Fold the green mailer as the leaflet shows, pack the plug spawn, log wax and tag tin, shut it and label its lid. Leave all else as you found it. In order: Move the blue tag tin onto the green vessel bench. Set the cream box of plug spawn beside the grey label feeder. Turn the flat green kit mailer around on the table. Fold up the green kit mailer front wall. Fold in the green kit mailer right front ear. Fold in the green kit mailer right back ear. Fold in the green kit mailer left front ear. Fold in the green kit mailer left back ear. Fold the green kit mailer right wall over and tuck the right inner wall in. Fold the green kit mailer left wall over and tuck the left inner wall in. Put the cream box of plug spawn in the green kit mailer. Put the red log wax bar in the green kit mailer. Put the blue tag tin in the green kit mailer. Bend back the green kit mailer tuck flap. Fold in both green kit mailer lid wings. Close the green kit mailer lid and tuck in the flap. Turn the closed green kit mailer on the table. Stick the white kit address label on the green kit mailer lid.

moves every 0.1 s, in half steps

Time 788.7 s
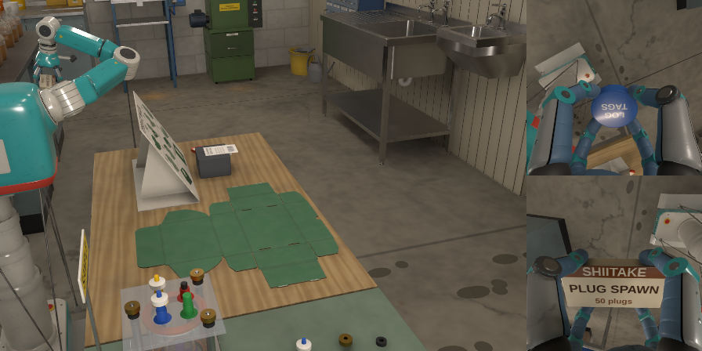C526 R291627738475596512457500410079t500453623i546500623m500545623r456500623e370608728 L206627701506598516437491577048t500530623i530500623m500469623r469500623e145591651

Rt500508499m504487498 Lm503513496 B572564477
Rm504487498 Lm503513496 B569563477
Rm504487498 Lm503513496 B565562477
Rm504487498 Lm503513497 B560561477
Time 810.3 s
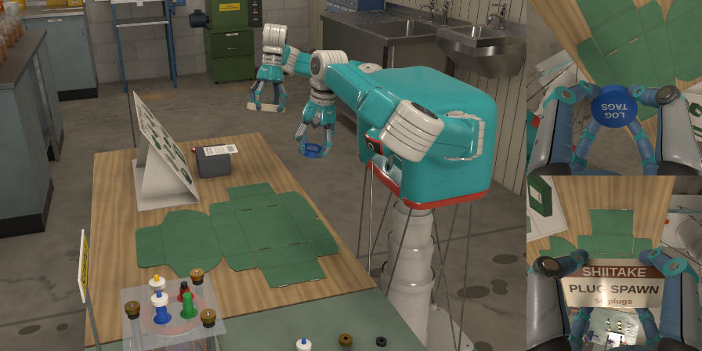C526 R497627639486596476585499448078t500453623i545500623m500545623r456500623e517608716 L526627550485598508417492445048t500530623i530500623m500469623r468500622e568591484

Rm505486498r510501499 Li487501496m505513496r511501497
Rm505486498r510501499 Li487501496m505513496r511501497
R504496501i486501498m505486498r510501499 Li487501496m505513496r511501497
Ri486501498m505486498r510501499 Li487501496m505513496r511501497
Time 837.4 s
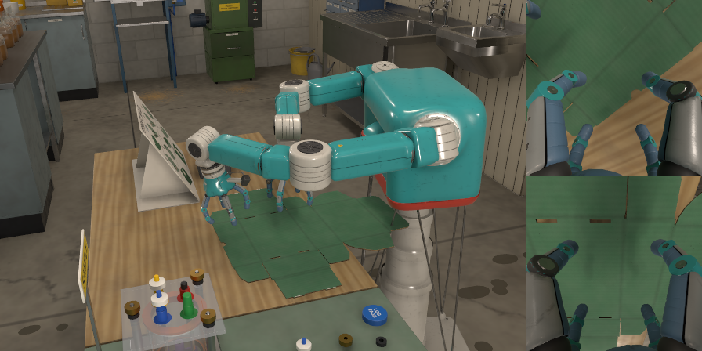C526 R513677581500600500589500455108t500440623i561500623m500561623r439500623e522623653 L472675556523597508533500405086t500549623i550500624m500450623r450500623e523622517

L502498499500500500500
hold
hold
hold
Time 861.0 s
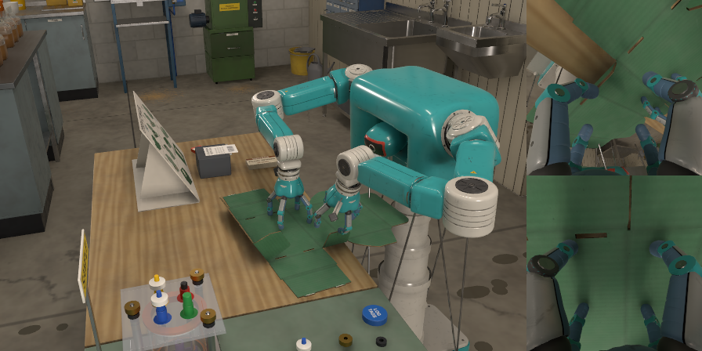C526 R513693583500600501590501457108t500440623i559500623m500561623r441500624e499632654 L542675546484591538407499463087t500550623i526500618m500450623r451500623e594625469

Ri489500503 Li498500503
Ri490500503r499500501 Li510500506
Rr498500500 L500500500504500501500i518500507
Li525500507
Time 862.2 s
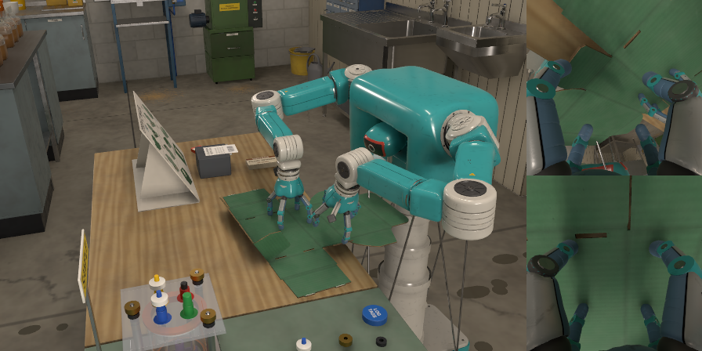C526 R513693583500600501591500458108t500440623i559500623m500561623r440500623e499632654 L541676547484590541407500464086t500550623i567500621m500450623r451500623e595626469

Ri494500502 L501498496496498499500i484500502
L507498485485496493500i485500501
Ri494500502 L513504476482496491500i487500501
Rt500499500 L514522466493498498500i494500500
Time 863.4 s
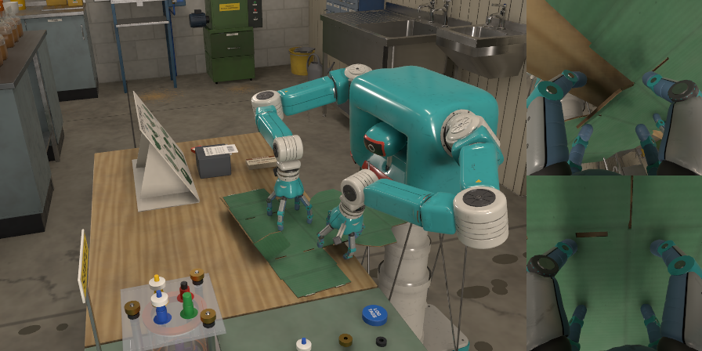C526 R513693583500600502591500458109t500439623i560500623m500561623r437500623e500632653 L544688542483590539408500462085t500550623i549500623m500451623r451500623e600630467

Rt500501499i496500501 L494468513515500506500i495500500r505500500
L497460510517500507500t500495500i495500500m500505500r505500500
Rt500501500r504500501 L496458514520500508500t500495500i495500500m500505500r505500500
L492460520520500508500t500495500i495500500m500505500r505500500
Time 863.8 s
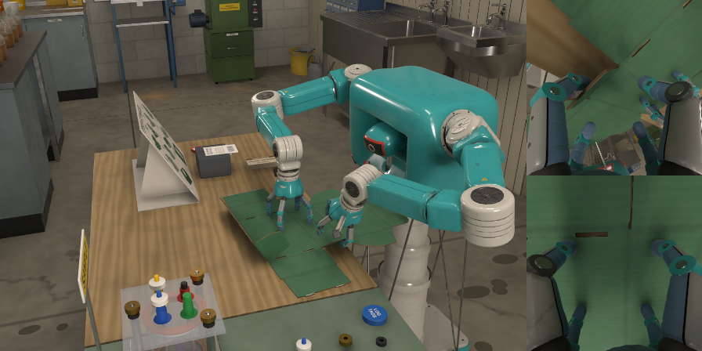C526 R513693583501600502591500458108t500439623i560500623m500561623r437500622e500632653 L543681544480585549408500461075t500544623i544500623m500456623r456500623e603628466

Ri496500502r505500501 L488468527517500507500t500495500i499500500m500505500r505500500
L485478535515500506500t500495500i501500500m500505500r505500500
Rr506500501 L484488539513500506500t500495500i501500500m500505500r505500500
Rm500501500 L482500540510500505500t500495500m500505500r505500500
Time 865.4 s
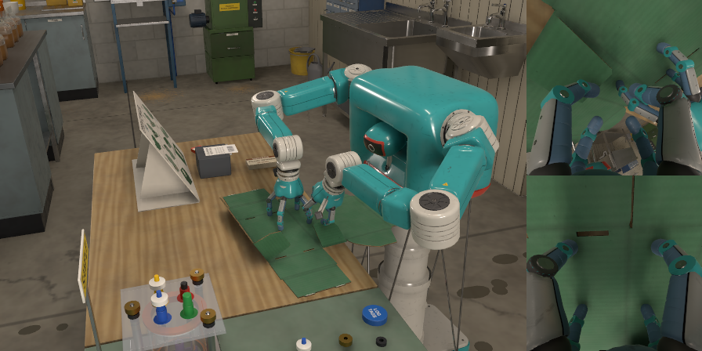C526 R513693582500600501591500458108t500439623i561500623m500561623r439500623e500632653 L534680565478584550408500461048t500532623i531500623m500470623r470500623e582634476

L517474458503500501500t500506500i506500500m500493500r493500500
L520484455505500502500
L519478456497500499500t500506500
L517454463475500488500
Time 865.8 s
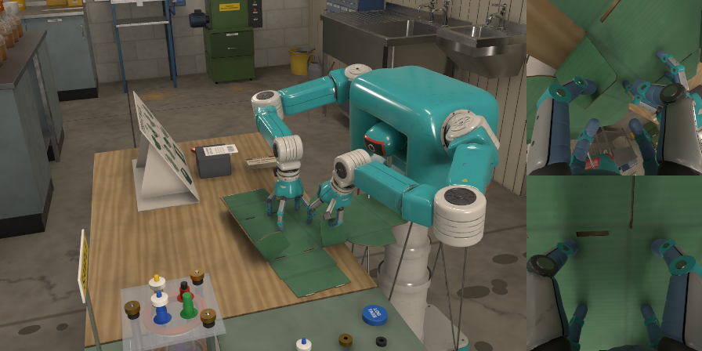C526 R513693582500600501591501458108t500439623i561500623m500561623r439500623e500632653 L538674555478584550408500461061t500538623i537500623m500463623r463500623e592629470

L512444473463500483500
L506464487475500489500
Ri495500502 Le489482506
L500498500
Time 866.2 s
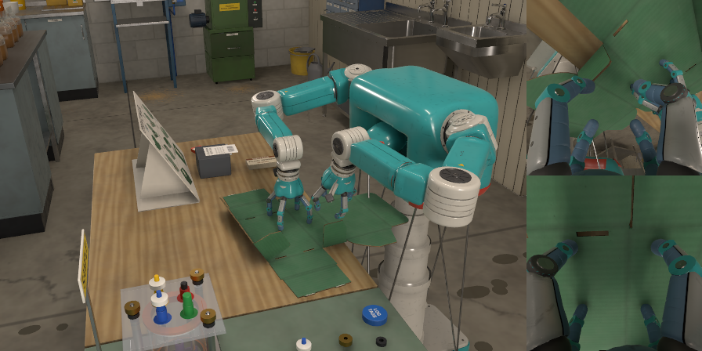C526 R513693582500600501591501458108t500439623i561500623m500561623r439500623e500632653 L540667551485593534408500461063t500538623i538500623m500462623r462500623e587620472

hold
hold
R504484505t500504500i493500501m500495500r508500501 L494492494496486495500t500504500i504500500m500496500r496500500
R502448506t500505500i494500500r506500500 L487484486490472491500t500513500i512500500m500487500r487500500
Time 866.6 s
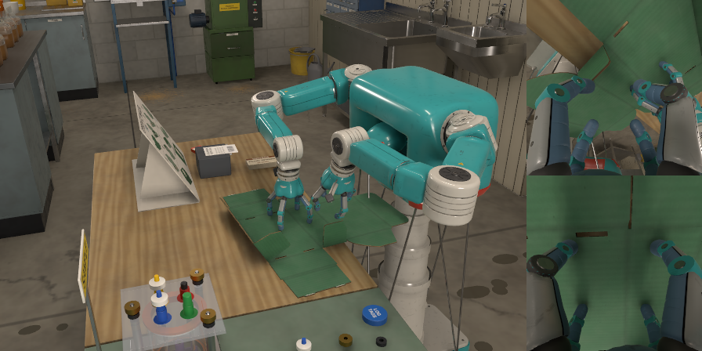C526 R513692583501600502591500458107t500440623i559500624m500560623r442500624e499632653 L539666550485593533410501457064t500539623i539500623m500462623r462500623e586619472

R494416502494500500500i498500499m500494500r504500500 L484480484487466487500t500521500i520500500m500479500r479500500
R484412503491500499500i498500499m500495500r503500499 L486480484487466487500t500519500i519500500m500481500r481500500
R452426508479498495500t500502500i498500500r502500500 L486482484487466487500
R420440513467496490500t500502500 L486482484487466487500
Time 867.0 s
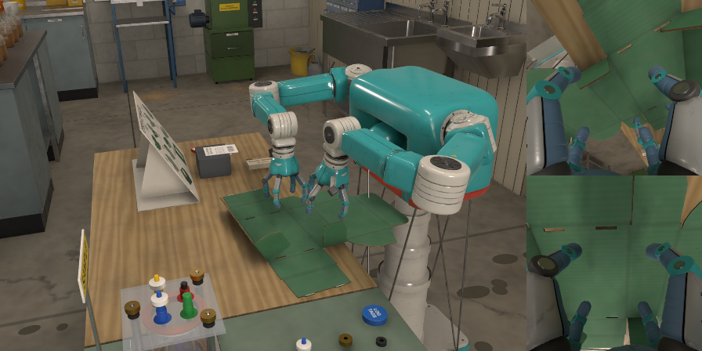C526 R508675583502600493591495458096t500444623i555500623m500554623r447500623e497624659 L536663546487597520423503436104t500559623i558500624m500442623r442500623e581614475

R400450516461494486500t500505500i490500500m500489500r510500500 L484482484489466487500
R391454514457494487500t500519499i470500496m500470496r530500496 L484480484490466489500
R386456514456496488500t500504500i494500500m500495500r505500500 L485482482487466487500i501500500m500499500r499500500
R387458516455496486500t500497500i508500500m500509500r491500500 L486482484487466487500
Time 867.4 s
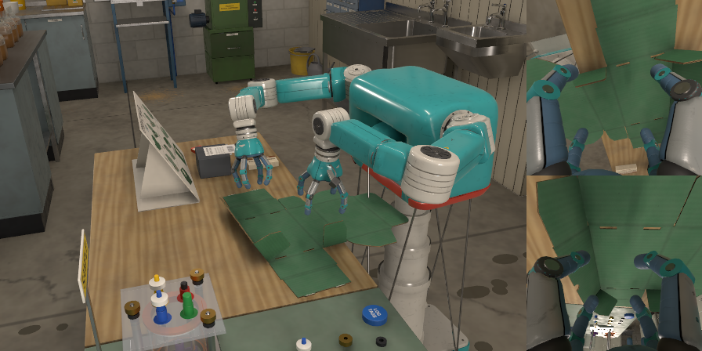C526 R485666586513592463591474467065t500457623i536500622m500535622r465500622e496627675 L532659542493599509443503418107t500561623i560500623m500440623r440500623e577610478

R387460516457494485500 L486480484487466487500
R392464512460494488500 L484486491490468489500t500495500i496500500m500504500r504500500
R418488501474496492500t500498500m500505500 L478516529494480494500t500491500i493500500m500507500r507500500
R445514489 L471548569t500489501i485500501m500515501r515500501
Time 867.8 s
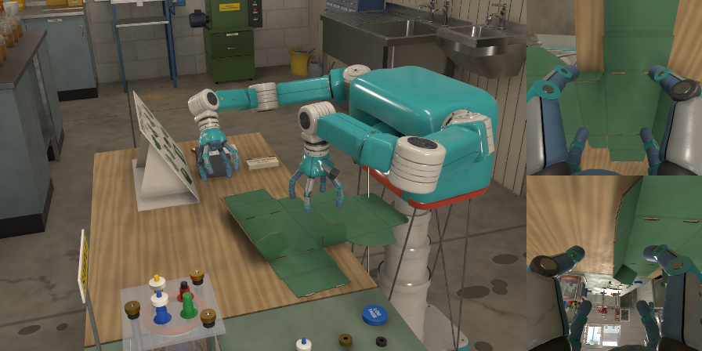C526 R463659588523577440588457479091t500448623i552500623m500552623r448500623e497630675 L528658542500600501462501408101t500557623i558500623m500442623r442500623e570608484

R458526483 L470566584t500499500i498500500m500502500r502500500
R462530481 L474572579t500501500i496500500m500504500r504500500
R472534486 L484578552i499500499
R482536489 L495584521t500499499
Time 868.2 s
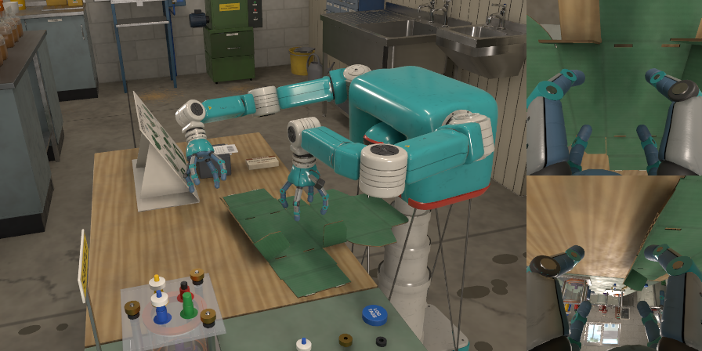C526 R455666584523576440588457480092t500448623i553500623m500553623r447500623e497630664 L522674558500600500462500408092t500554624i551500623m500449624r449500623e558617495

R492536494 L499584504t500496500
R499534496 L500578500t500486499i481500498m500519498r519500498
R502532499 L502558499t500497500i500500501m500501500r501500500
R504528499 L503536501t500491499i489500499m500512499r512500499
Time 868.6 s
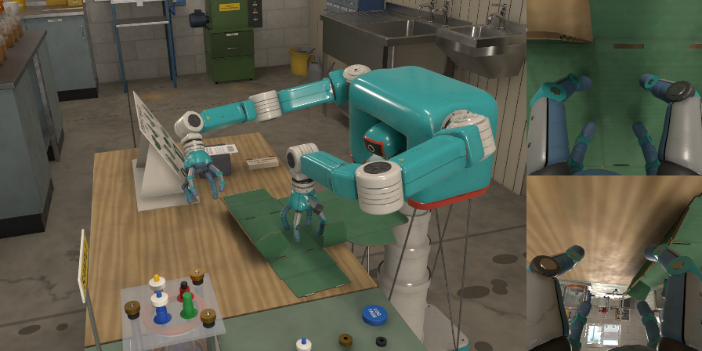C526 R454674583523577440588457480092t500448623i553500623m500553623r447500623e498633661 L522691558500600500462500408073t500545623i541500623m500459623r459500623e558627496

R504526501 L503526501t500505500i509500500m500492500r492500500e499508503
R507524502 L500522500m500493500e499506503
R515512507 L501522497i508500501m500491500r491500500
R525496511 L501522497i509500501m500490501r490500500
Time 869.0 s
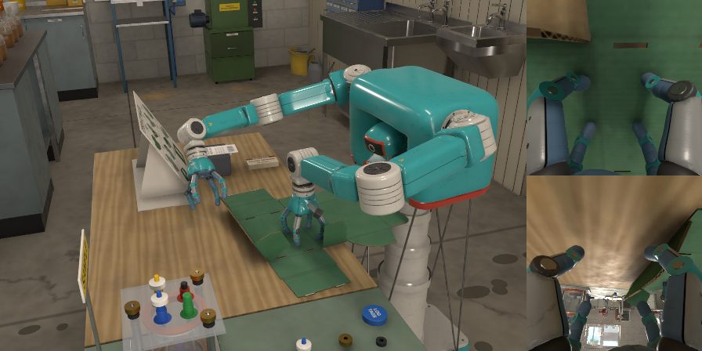C526 R456679584523577440588458480092t500448623i553500623m500553623r447500623e498637663 L522693559500600501461501408079t500548623i544500622m500456622r456500623e558627497

R532490514 Li510500502m500490501r490500501
R534486514 Lt500502500i510500502m500489501r490500501
R534488514 Li511500502m500488501
R535486509500502500500 Li512500501m500488500r491500500
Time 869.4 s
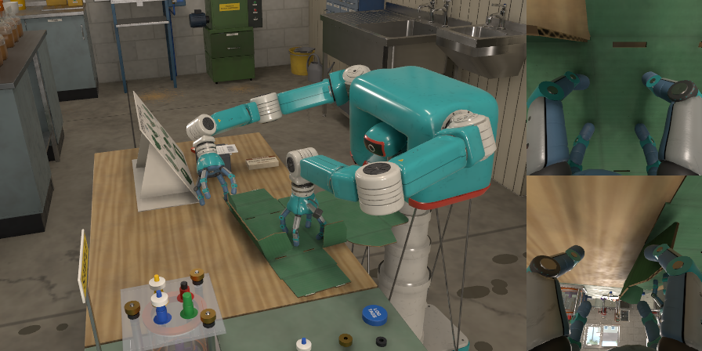C526 R463677587523577440588458480092t500448623i553500623m500553623r447500623e498639673 L522693559500600501462501408083t500550623i546500622m500453623r452500623e558627497

R541484503 Li513500501m500488500
R544480493500502500500
R539478478499504498500 Li513500501r493500500
R536478464 Li514500501
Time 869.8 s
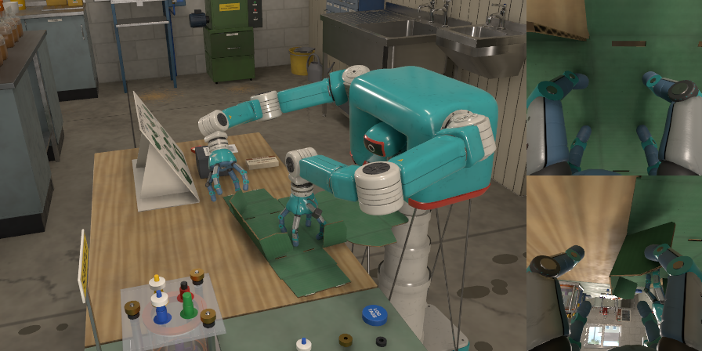C526 R471674585521577440588458477092t500448623i554500623m500553623r447500623e498639679 L522693559500600501462501408090t500550623i547500622m500447623r448500623e558627497

R528482452500502500500 Li515500502m500495501r495500501
R520488449 Lm500496501
R513492447i498500500 Li516500501m500498500r497500500
R508496444 Li517500501m500500501r499500500
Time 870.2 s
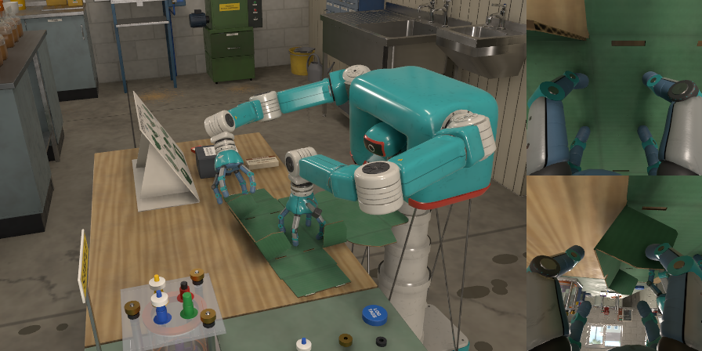C526 R476672575521577440588458477092t500448623i554500623m500553623r447500623e498637671 L521693559500600501462501408092t500550623i547500623m500444623r446500623e558627497

R501502442 Lm500502500
R496510444 Li518500500m500503500r501500500
R486516448i497500500 Lm500504500
R482520455 Li519500500m500505500r502500500
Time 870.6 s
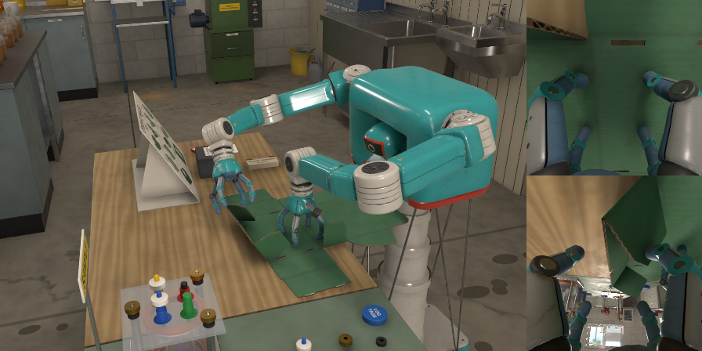C526 R475674563521577440588458477092t500448623i554500623m500553623r447500623e499637659 L521693559501600500462501408092t500550623i547500623m500445623r447500623e557627497

R488514472 Li519500500m500505500
Lm500506500r502500500
Li520500499m500505500r503500500
Lm500505500
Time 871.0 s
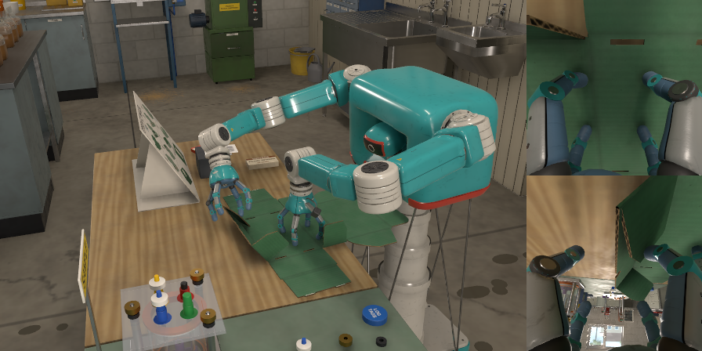C526 R473676560521577440588458477092t500448623i552500623m500553623r447500623e500637654 L521693559501600500462500408089t500550623i548500623m500448623r447500623e557627498

Li520500499m500505500r504500500
Li521500499r504500501
R499496498
Lr504500501
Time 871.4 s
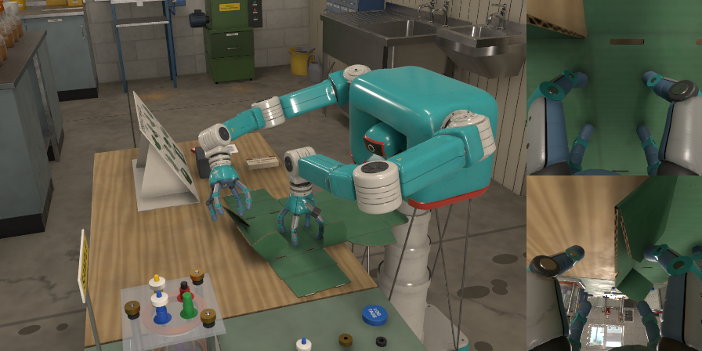C526 R473676560520577439588458477092t500448623i552500623m500553623r447500623e500637654 L521693559501600500462500408085t500550623i549500623m500452623r449500623e557627498

Ri500500501
Li521500498
Lm500500501r504500500
Li522500498
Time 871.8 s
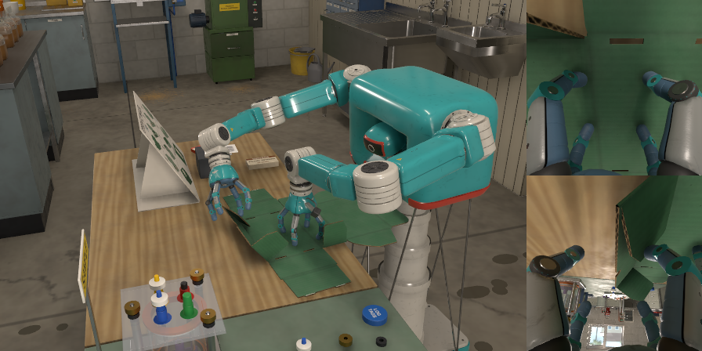C526 R473675560521577439588458477092t500447623i552500624m500553623r447500623e500636654 L521693559501600500462500408084t500550623i549500623m500453623r449500623e557627498

R506496504t500501500i499500500m500498500r502500500 Lm500499501
R517492518t500510500i486500500m500485500r515500500 Lr504500500
R524492528t500521498i471500496m500470496r529500496 Li516500498m500498500
R528494531t500533492i455500485m500455485r545500485 Li508500498
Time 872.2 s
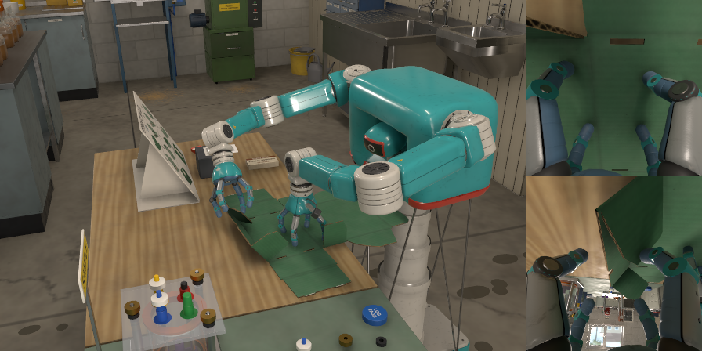C526 R476675563520577440588458477072t500456623i542500624m500541623r459500623e499637659 L521693559500600502462501407085t500550623i567500622m500452623r450500623e558628497

R529496528t500535487i453500477m500455478r545500478e499518545 Lt500495500i493500502m500505501r508500500
R529500530t500487502i519500502m500518503r482500503e500518544 Lt500488500i477500504m500515500r517500499
R527504529t500479506i531500510m500530510r470500510 Lt500480498i465500502m500525497r526500496
R524508528t500475507i537500512m500534512 Lt500478497i460500500m500529495r527500494
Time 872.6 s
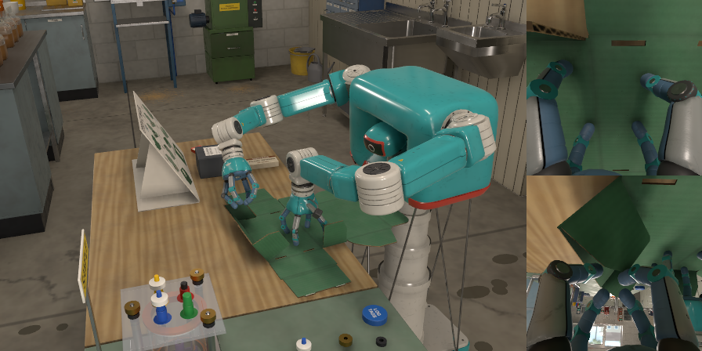C526 R482674569520576439588458477047t500466622i520500618m500526621r473500621e499640669 L522693559500600501462501408073t500544623i565500623m500458622r463500622e558627497

R519522530i531500505 Lt500486498i465500500m500521496r515500496
R512530530i531500503 Lt500500501i468500498m500501500r498500501
R495524529t500490501i536500502m500505500r495500500 Lt500509502i474500499m500488503r487500504
R474506530t500485501i540500500m500506500r494500500 Lt500512502i480500500m500484504r484500504
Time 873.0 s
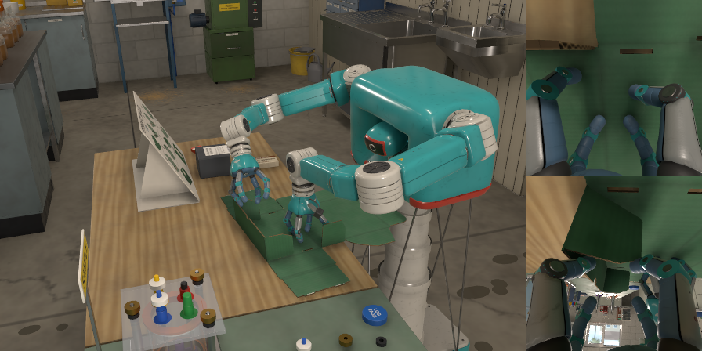C526 R487674575520577439588458477066t500463623i537500622m500543623r458500623e499641675 L523694558502600499462500408045t500532621i553500622m500473620r474500620e557627498

R460488526i533500498m500505500 Lt500512502i487500501m500486503r485500503
R463472521t500487499i513500498m500506500r494500500 Lt500511502i492500502m500486503r485500503
R476452534t500492499i492500501m500504500 Lt500510502i494500502m500486503r485500503
R494434557501496502500t500499500i485500502 Lt500509501i494500501m500487502r486500502
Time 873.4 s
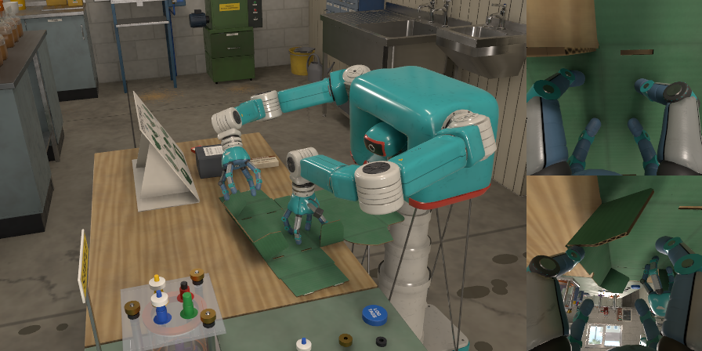C526 R480669581520577439588458477089t500446623i564500621m500549623r451500623e498637679 L523693559501600500462500408061t500540622i552500622m500466622r466500622e558627497

R525446567506482511500t500503500i486500502 Li495500501m500488502
R563486565515464525500 Lm500488501r489500501
R586520559522452533500t500503500 Lt500504500i496500501r489500501
R592534557522446535500
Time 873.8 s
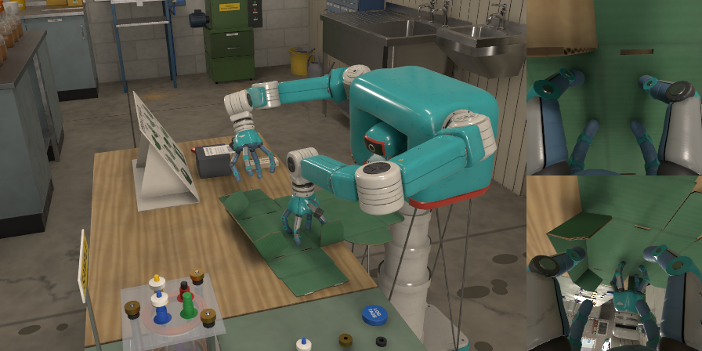C526 R492665595520585452596474495087t500449623i551500623m500550623r450500623e499632690 L522693559501600500462500408069t500545623i552500622m500462622r461500622e558627497

R593536555522446535500 Lm500490501
R592538553522446535500 Lt500503501
R579548545523454530500 Lm500491502
R557566531525466523500
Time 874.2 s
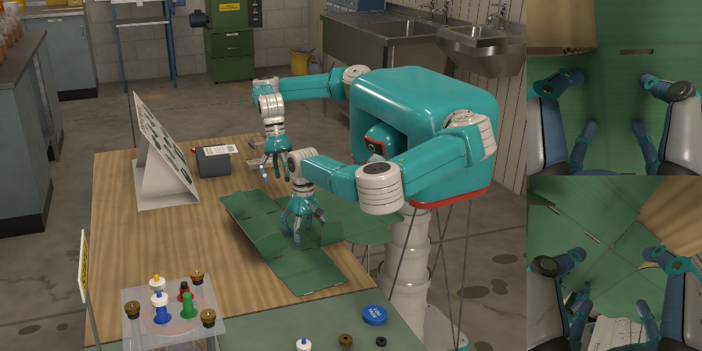C526 R511674607512596474595497530086t500450623i550500623m500550623r450500623e499630693 L522693559500600500462500408073t500546623i552500622m500459622r459500622e558627497

R535576515525480517500
R513576502521492512500 Li496500501r494500501
R503564497515500506500
R499546496 Lt500503500
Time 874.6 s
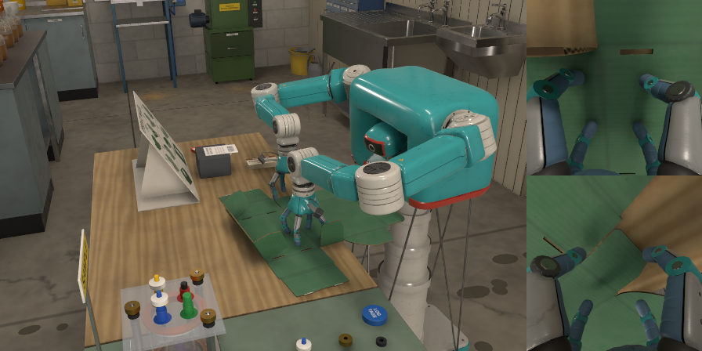C526 R515688610504599489592500539086t500450623i550500623m500550623r450500623e499636686 L522693559500600500462500408073t500546623i552500622m500459622r457500622e558627497

R499526496
R499510498500500500500
hold
Ri499500501
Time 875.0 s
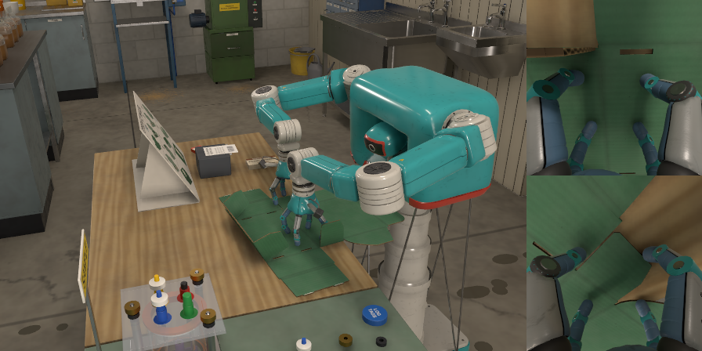C526 R515692609503600491592500538086t500450623i551500622m500550623r450500623e499637685 L522693559500600501462501408074t500547623i552500622m500459622r456500622e558627497

hold
R494504496
R490500489497498499500i499500501
R488498483
R496500482i498500501
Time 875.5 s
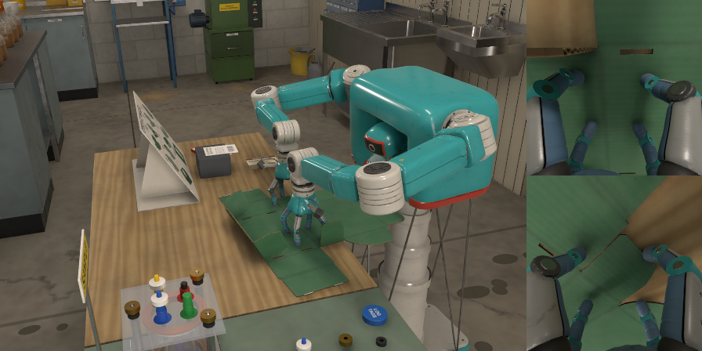C526 R514692608503600492592500539086t500450623i551500623m500550623r450500623e499637684 L522693559500600501462501408074t500547623i552500622m500459622r456500622e558627497

R502500482
R506500481i495500501
R505500479i492500501
R507502478i490500501
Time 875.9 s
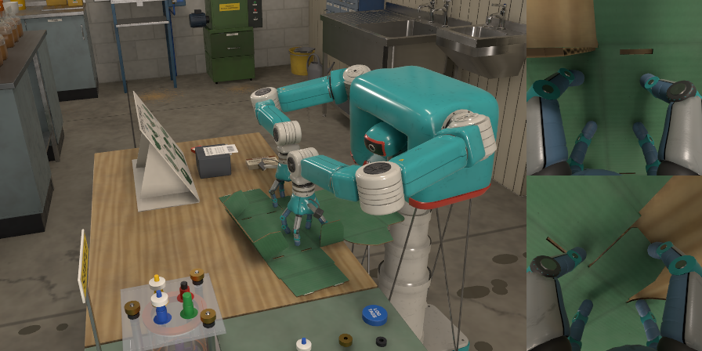C526 R515692605503600492592500539086t500450623i558500623m500550623r450500623e498637680 L522693559500600501462501408074t500547623i552500622m500459622r456500622e558627497

R506500481i486500501
R504496486495500498500i482500502
R501494491492500496500i477500502
R502492493492498496500i474500501
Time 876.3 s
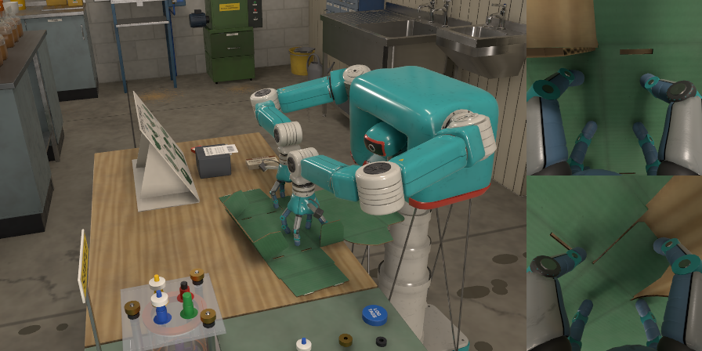C526 R515692603503600491592500539086t500450623i564500622m500550623r450500623e498638679 L522693559500600501462501408074t500547623i552500622m500459622r456500622e558627497

R502492493492498496500i471500501
R501490491490500495500i469500500
R502486493490500495500i467500499
R502484493490498495500i465500498
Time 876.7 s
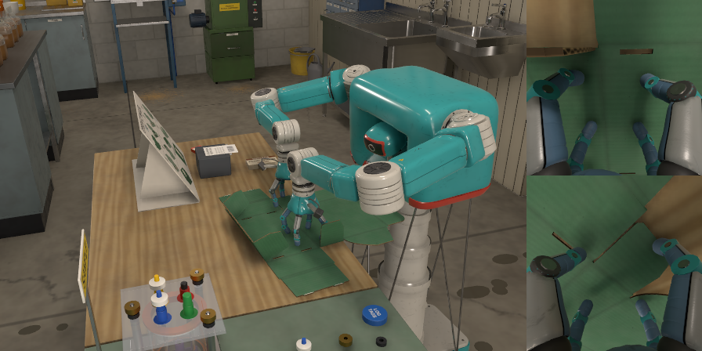C526 R515691604505599487592500539086t500450623i562500622m500550623r450500623e499638682 L522693559500600501462501408074t500547623i552500622m500459622r456500622e558627497

R501484496488498496500i463500497
R501484496485498494500i462500496
R501482496485500494500i461500496
R500478494485500494500i461500495
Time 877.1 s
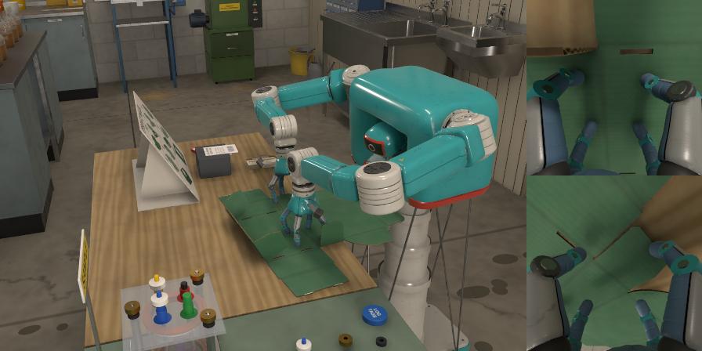C526 R515688605508598482592500539086t500450623i559500622m500550623r450500623e499637687 L522693559500600501462501408074t500547623i552500622m500459622r456500622e558627497

R501476496483498493500i460500494
R501474496480498492500i460500494
R503474490480498492500i461500493
R505472484482498491500i462500493
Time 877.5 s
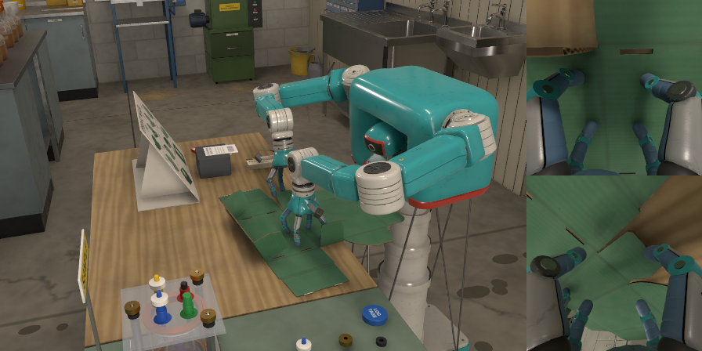C526 R514683606512595472592500539086t500450623i552500622m500550623r450500623e500636693 L522693559500600501462501408075t500547623i552500622m500459622r456500622e558627497

R507474478483498493500
R511476475483498493500i463500493
R512478473485498493500
R512480468485500493500i465500494
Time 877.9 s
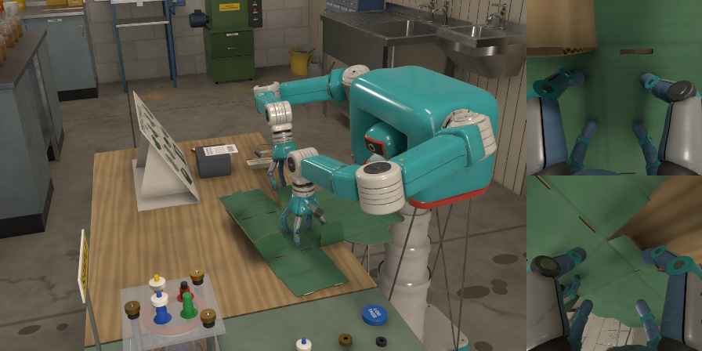C526 R515677604514593466592500539086t500450623i544500621m500550623r450500623e500635694 L522693559500600501462501408075t500547623i552500622m500459622r456500622e558627497

R511488471485500493500i470500496
Ri490500501
R501498496i508500506
Ri527500507
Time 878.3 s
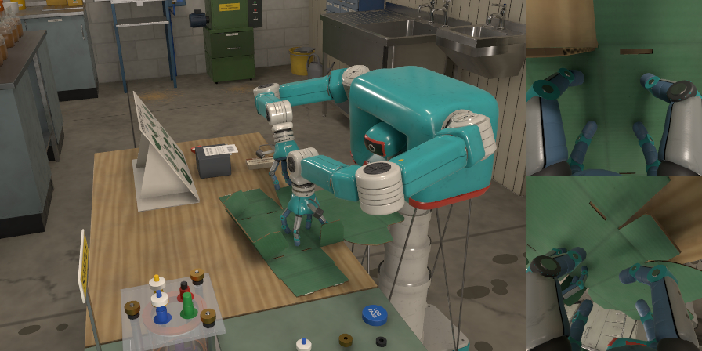C526 R517675600517590460592500539086t500450623i518500619m500550623r450500623e500636693 L522693559500600501462501408075t500547623i552500622m500459622r456500622e558627497

Ri530500505
Ri524500502
Ri514500499
R496498501i507500499
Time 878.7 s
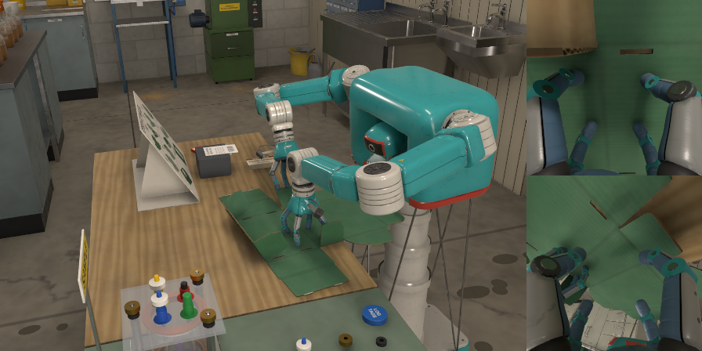C526 R517675600517590460592500539086t500450623i547500624m500550623r450500623e500637693 L522693559500600501462501408075t500547623i552500622m500459622r456500622e558627497

hold
hold
hold
R489498518513500506500
